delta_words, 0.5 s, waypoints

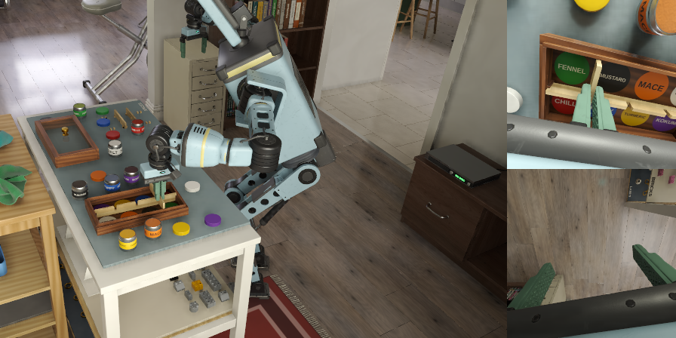R -194 890 2370, 0 100 1, -71 1 -70, 110. L -205 1003 1388, -1 100 4, -88 0 -47, 5. Base. Camera 1072, 5 53 84, 100 -9 0

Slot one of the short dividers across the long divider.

R right 0 L down 21 tipaway 0 open 15 B500500500
